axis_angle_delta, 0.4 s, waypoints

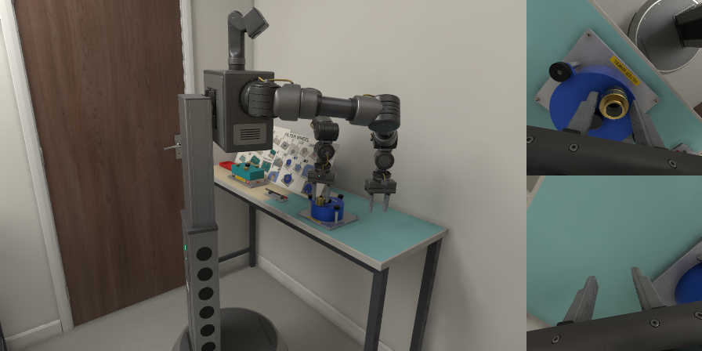R 569 -236 90, -1 -1 -100, -95 31 0, 47. L 387 -91 103, 0 0 -100, -74 67 0, 45. Base. Camera -313 -1297 639, 33 89 -30, 94 -34 1

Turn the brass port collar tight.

right position: 0.0 0.1 0.0; rotation: -0.08 -0.16 -0.98 0.9
left position: 0.0 0.0 0.0; rotation: 0.00 0.00 1.00 19.2; gripper: 2.6
base: 0.0 0.0 0.0
